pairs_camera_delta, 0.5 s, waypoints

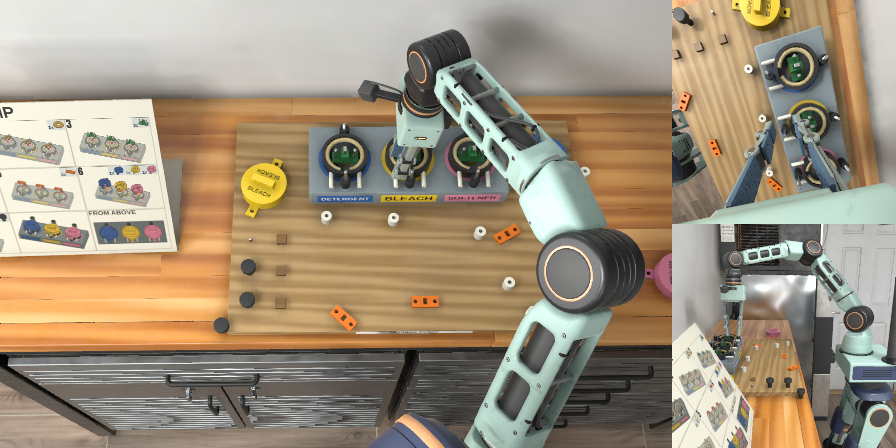R 109 -109 1253, -11 40 91, 0 -91 40, 31. Base. Camera 1239, 1 -42 -91

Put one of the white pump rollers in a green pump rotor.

position x=+140 y=+98 z=+25 rotation rx=-1.0 ry=+5.1 rz=-2.4
